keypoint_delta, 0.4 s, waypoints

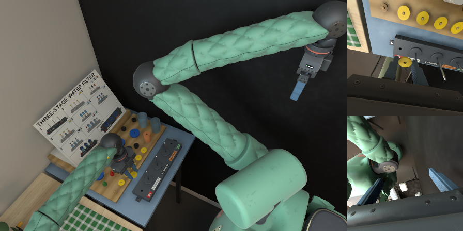R 375 536 567, 0 100 0, 51 0 86, 110. L -205 1045 530, 30 94 -16, 47 0 89, 31. Base. Camera 2059, -1 77 64, 100 2 0

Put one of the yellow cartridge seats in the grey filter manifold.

R501501501500499500500499500 L554484519499499497503499505 B500500500
